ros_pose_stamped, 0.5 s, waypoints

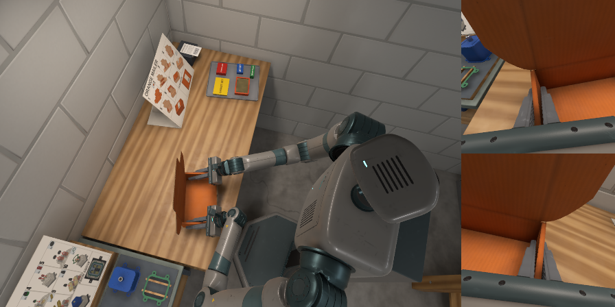R 615 -75 33, 75 35 -56, 46 -88 7, 11. L 513 140 38, 73 33 -60, 40 -92 -3, 14. Base. Camera 287 305 1329, 14 -40 -90, -91 -41 4
right_pose: {position: {x: 0.6152, y: -0.0753, z: 0.0329}, orientation: {x: -0.853, y: -0.226, z: -0.464, w: 0.083}}
right_gripper: {position: 0.0111}
left_pose: {position: {x: 0.5126, y: 0.1401, z: 0.0379}, orientation: {x: -0.876, y: -0.174, z: -0.438, w: 0.104}}
left_gripper: {position: 0.0136}
base: {forward: 0.0000, left: 0.0000, turn_left: 0.000}

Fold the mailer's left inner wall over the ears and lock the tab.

right_pose: {position: {x: 0.6151, y: -0.0767, z: 0.0244}, orientation: {x: -0.836, y: -0.227, z: -0.492, w: 0.089}}
right_gripper: {position: 0.0092}
left_pose: {position: {x: 0.5073, y: 0.1437, z: 0.0196}, orientation: {x: -0.856, y: -0.159, z: -0.475, w: 0.130}}
left_gripper: {position: 0.0091}
base: {forward: 0.0000, left: 0.0003, turn_left: 0.001}
